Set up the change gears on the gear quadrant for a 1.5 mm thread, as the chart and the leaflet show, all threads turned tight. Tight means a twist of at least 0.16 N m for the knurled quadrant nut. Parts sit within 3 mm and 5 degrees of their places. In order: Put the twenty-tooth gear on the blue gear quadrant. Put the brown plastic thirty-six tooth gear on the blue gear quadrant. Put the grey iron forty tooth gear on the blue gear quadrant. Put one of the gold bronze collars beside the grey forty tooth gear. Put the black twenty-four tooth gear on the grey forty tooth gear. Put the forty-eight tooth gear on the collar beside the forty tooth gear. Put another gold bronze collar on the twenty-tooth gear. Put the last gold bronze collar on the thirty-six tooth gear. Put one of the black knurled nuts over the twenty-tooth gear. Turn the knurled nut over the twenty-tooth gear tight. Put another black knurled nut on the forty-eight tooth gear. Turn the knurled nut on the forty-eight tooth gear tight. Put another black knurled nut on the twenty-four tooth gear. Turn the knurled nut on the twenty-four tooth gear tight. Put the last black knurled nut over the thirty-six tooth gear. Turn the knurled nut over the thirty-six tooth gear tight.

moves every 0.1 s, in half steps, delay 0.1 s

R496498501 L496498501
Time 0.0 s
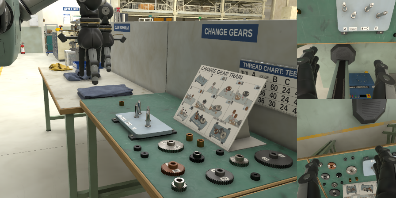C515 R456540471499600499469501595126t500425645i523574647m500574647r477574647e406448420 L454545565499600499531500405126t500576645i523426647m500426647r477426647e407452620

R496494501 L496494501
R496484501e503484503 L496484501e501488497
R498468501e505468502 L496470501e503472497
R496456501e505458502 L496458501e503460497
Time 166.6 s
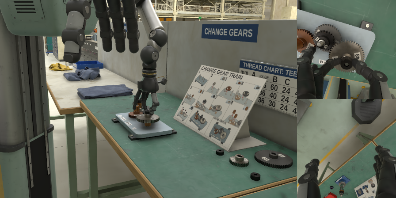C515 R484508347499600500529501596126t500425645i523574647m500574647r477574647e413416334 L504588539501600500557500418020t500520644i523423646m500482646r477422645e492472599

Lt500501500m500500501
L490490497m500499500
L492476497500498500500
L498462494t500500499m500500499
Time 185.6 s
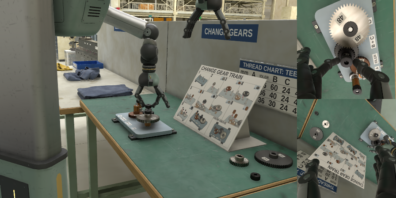C515 R554508512500600499410500543126t500425645i523574647m500574647r477574647e556416441 L503586555500600499406500467031t500525644i523414641m500477646r477414641e438486572

L496498500502384499500t500501501i500492495m500498501r500492495
L496498500502406499500t500499501i500484488m500502501r500484488
L496500500499450498500t500497501m500503501
L497498499499480498500m500504500
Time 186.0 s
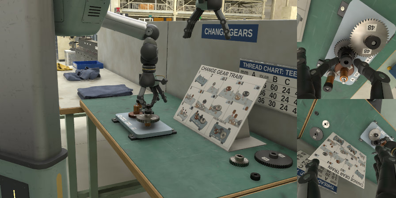C515 R554508512500600499410500543126t500425645i523574647m500574647r477574647e556416441 L503586556500600500437500422030t500525645i523401632m500477647r477401632e436491571

Lt500496500m500504500
Lt500498500m500505499
Lt500488496i500503503m500521492r500503503
Lt500478490i500506505m500535482r500506505
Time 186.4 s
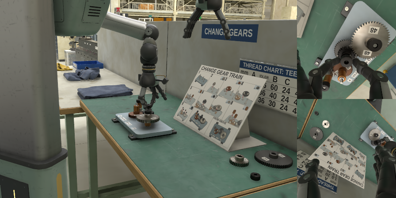C515 R554508512500600499410500543126t500425645i523574647m500574647r477574647e556416441 L503586556500600500439500420025t500522645i523398630m500480647r477398630e436491571

Lt500476488m500537479
L497498497500508500500t500478491i500506505m500534483r500506505
L497496497500548500500t500479492i500506505m500532484r500506505
L497496497500592500500t500480492i500507505r500507505
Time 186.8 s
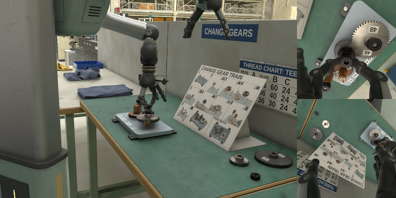C515 R554508512500600499410500543126t500425645i523574647m500574647r477574647e556416441 L503586556500600500422500438022t500521644i523406636m500481646r477406636e436490572

L497496497501614502500t500481492m500531485e516464498
L497496497501618502500t500481493i500504503r500504503
L497496497500618500500t500482493i500505503m500530486r500505503
L497496497500616500500m500529487e516462496
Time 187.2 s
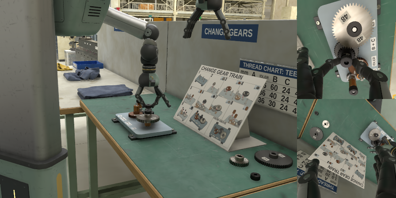C515 R554508512500600499410500543126t500425645i523574647m500574647r477574647e556416441 L503586556500600500402500521022t500521644i523413641m500481646r477413641e438483572

L497496497500618500500i500502501m500528487r500502501
L497496499500610500500t500486495i500501500m500522491r500501500
L497496499500574500500t500495499i500499499m500508498r500499499
L497496497500526500500t500501500m500499500
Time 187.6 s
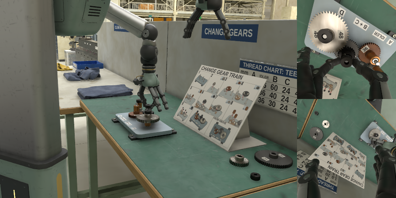C515 R554508512500600499410500543126t500425645i523574647m500574647r477574647e556416441 L503586555501600500434501575023t500522644i523415642m500481646r477415642e441476571

L497498497500462500500
L497498499500410500500t500500499i500499500r500499500e495526498
L496498500500386500500t500500499m500499499
L496498501500382500500t500502500m500497500
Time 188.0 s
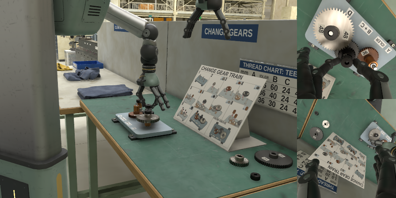C515 R554508512500600499410501543126t500425645i523574647m500574647r477574647e556415441 L503586555500600500405500531026t500524644i523412641m500479646r477412641e439480571

L496500500500384500500t500503500m500497500
L497500499500384500500t500502500m500498500e492532497
L497500499501382497500i500493495m500498500r500493495
L496498501501390497500t500499501i500485488m500501501r500485488
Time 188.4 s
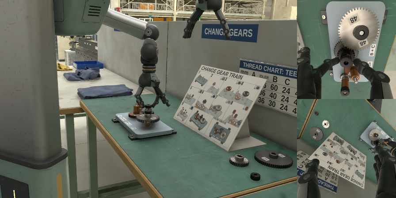C515 R554508512500600499410500543126t500425645i523574647m500574647r477574647e556416441 L503586556500600500415500447032t500526644i523412640m500476646r477412640e437488571

L496498500500426500500t500496501m500504501
L497498497500468500500i500490492r500490492
L497498497500490500500t500495500m500504500
L497498497t500493498i500500501m500511496r500500501
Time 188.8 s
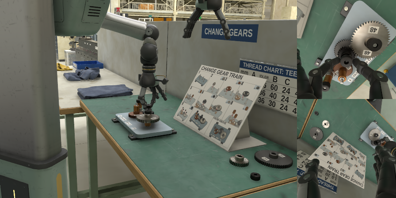C515 R554508512500600499410500543126t500425645i523574647m500574647r477574647e556416441 L503586556500600500439500420027t500523645i523397629m500478647r477397629e436491571

Lt500486494i500504504m500523490r500504504
L497498499500508500500t500483493i500506505m500528487r500506505
L497498499500550500500t500486494i500506505m500525489r500506505e508482499
L497496499500594500500t500485494i500506505m500525489r500506505
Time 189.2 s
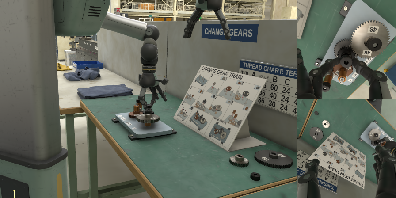C515 R554508512500600499410500543126t500425645i523574647m500574647r477574647e556416441 L503587556500600500428500431023t500521644i523402634m500480646r477402634e436490571

L499496498500612500500t500484494i500506505m500526489r500506505
L499496496500618500500i500507505m500527489r500507505e514466498
L497496497500618500500
L497496497500618500500e516462496
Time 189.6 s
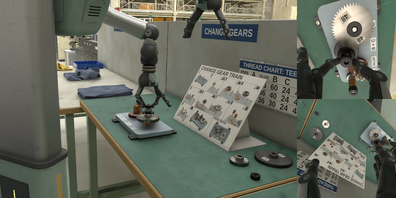C515 R554508512500600499410500543126t500425645i523574647m500574647r477574647e556416441 L503587556500600500401500511023t500521644i523410639m500480646r477410639e439483572

L497496497500616500500i500503502m500525489r500503502
L497496497500608500500t500488496m500519493
L497496497500572500500t500496499i500501500m500507498r500501500
L497496499500526500500t500500499i500499499m500499500r500499499
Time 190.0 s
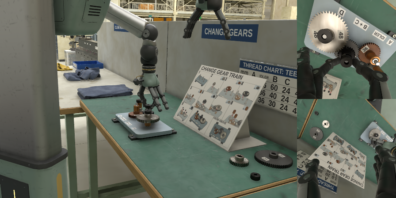C515 R554508512500600499410500543126t500425645i523574647m500574647r477574647e556416441 L503587555500600500434501575024t500522645i523413641m500480646r477413641e441476571

L497498499500462500500t500500499e501510497
L497498499500410500500t500500499i500498499m500499500r500498499
L497498499500388500500m500499500
L496498500500384500500t500502500m500497500e489532500
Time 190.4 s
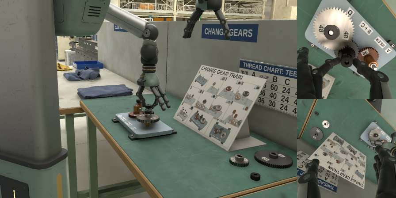C515 R554508512500600499410500543126t500425645i523574647m500574647r477574647e556416441 L503586555500600499402500521027t500524644i523410639m500478647r477410639e439481571

L496500500499384498500t500503500m500496500
L497498499501384497500i500499500r500499500
L496498500500384500500i500494495r500494495
L496498500500392500500t500499501i500487490m500502500r500487490e497524493
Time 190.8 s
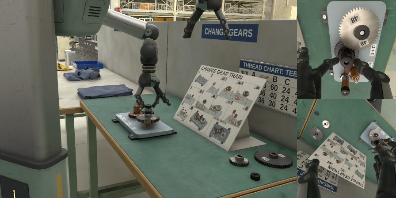C515 R554508512500600499410500543126t500425645i523574647m500574647r477574647e556416441 L503586556500600499421500438033t500526644i523409638m500475647r477409638e436489572

L497500499500428500500t500496501m500505500
L497498499500466500500t500496500m500505500
L497498497500488500500t500495500m500505500
Lt500493497i500498498m500511496r500498498
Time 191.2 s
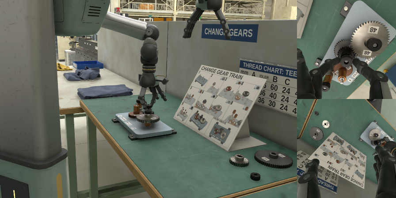C515 R554508512500600499410500543126t500425645i523574647m500574647r477574647e556416441 L503586556500600499440499420026t500523645i523399631m500479647r477399631e436490571

Lt500486495i500502502m500522491r500502502
Lt500483493i500506505m500527487r500506505
Li500507506m500526489r500507506
Lt500484494i500507506m500526489r500507505
Lt500483494i500506504r500506504
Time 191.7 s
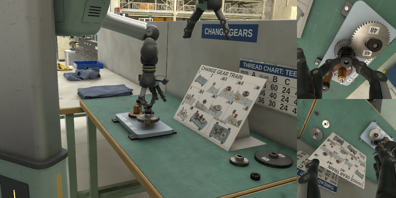C515 R554508512500600499410500543126t500425645i523574647m500574647r477574647e556416441 L503587556500600500439500420022t500520644i523405636m500481646r477406636e436491571

L495494498i500504503r500503502
Lt500484494i500504502
Lt500485494i500504503r500498499
Lt500486495i500503502m500525490
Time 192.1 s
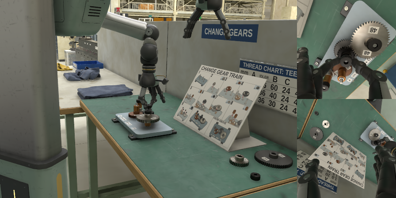C515 R554508512500600499410500543126t500425645i523574647m500574647r477574647e556416441 L503586556500600500439500421022t500520644i523412640m500480646r477413642e436491571

Lt500487495i500503502m500523490
L496496500500526500500t500488495i500499499m500522491
L496496500500574500500t500488496
L497496499500606500500m500521492
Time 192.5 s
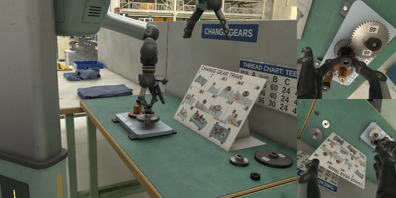C515 R554508512500600499410500543126t500425645i523574647m500574647r477574647e556416441 L503586556500600500421500438022t500520644i523416643m500480646r477411640e436489572

L497496499500616500500
L497496497500618500500e516462498
L497496497500618500500t500489496m500520492
L497496497500616500500
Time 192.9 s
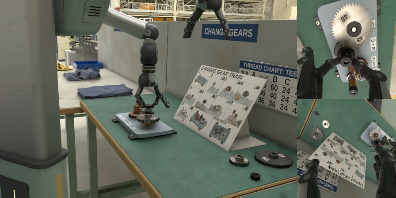C515 R554508512500600499410501543126t500425645i523574647m500574647r477574647e556416441 L503586556500600500401500510022t500520645i523416643m500480646r477411640e439482572

L497496497500618500500m500519493
L495496498500592500500t500495498i500498499m500510497e517470493
L495496498500550500500t500499500i500499500m500500501
L497496497500494500500t500501500m500499500
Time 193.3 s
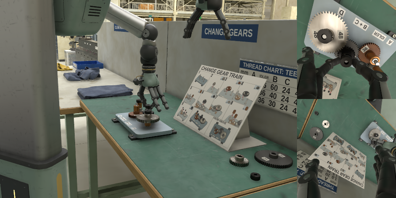C515 R554508512500600499410500543126t500425645i523574647m500574647r477574647e556416441 L503586556500600500436501576024t500521645i523415643m500479647r477411640e441476571

L497496497500434500500
L495498498500396500500t500500499i500501500m500499499e491532499
L496498500500384500500t500501500i500499500r500499499
L499500503500384500500t500504500i500498499m500496500r500498498
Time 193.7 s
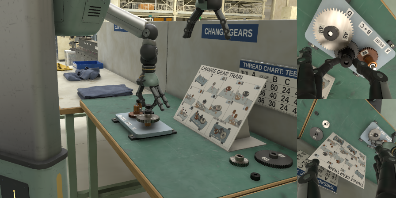C515 R554508512500600499410501543126t500425645i523574647m500574647r477574647e556415441 L502586555500600500405500532027t500522645i523416643m500478647r477411640e439481572

L497500499500382500500i500499500m500496500
L496498500502384499500i500497498m500497500r500497498e492530497
L496498500501384497500i500491494m500499500r500493495
L497498499499406498500t500496500i500483487m500505500r500488491
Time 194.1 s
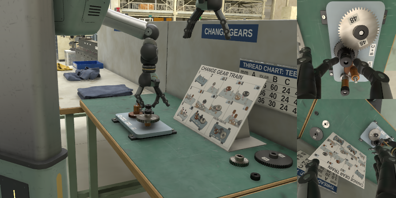C515 R554508512500600499410500543126t500425645i523574647m500574647r477574647e556416441 L503586556500600500422500438034t500526645i523412640m500474647r477408637e436489572

L496498500500448500500t500495500
L497498499500480500500m500505500
Li500497497m500505499
Lt500490496i500501501m500518493r500501501
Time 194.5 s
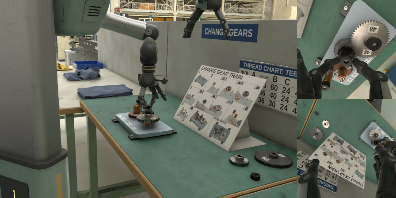C515 R554508512500600499410500543126t500425645i523574647m500574647r477574647e556416441 L503586556500600499439500421026t500522645i523398630m500478647r477398630e435491571

L497498497500500500500t500482492i500505504m500530486r500505504
L497498497500526500500t500480491i500506505m500531485r500507506
L497498497500574500500t500480492i500506505m500531486r500507505e511476500
L497496497500606500500i500506505m500531485r500506505
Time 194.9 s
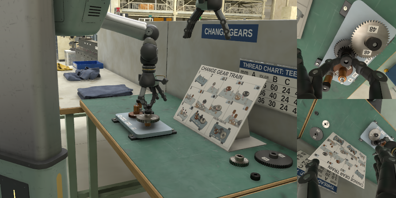C515 R554508512500600499410500543126t500425645i523574647m500574647r477574647e556416441 L503586556500600499428500431022t500520644i523403634m500480646r477403634e436489572

L497496497500616500500i500506505m500532485r500507505
L497498497500616500500i500507505r500507504
L497496497500618500500m500531486r500504503e518460497
L497496497500618500500
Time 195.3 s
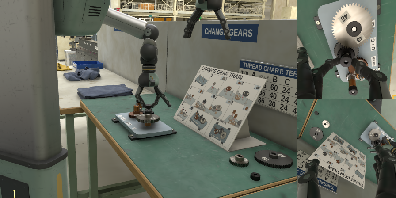C515 R554508512500600499410500543126t500425645i523574647m500574647r477574647e556416441 L503586556500600500402500521022t500520644i523410639m500480646r477414642e439482572

L497498497500616500500t500482493i500502501m500529487
L497496497500594500500t500491497i500501500m500516495r500499500
L494496496500554500500t500499500i500499499m500500501r500502501
L494498496500496500500t500500499m500499500
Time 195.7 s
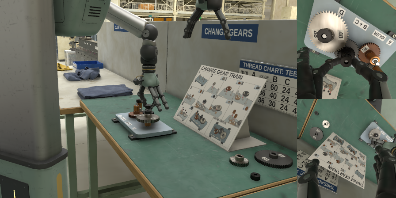C515 R554508512500600499410500543126t500425645i523574647m500574647r477574647e556416441 L503586556501600500434501575023t500521644i523412641m500480646r477412641e441476571

L497498497500432500500t500500499i500499500r500502502e499520496
L497498497500394500500t500500499i500499500m500500499r500500501
L498498501500382500500t500501500i500499500m500499500
L496500501500382500500t500503500m500497500r500499499
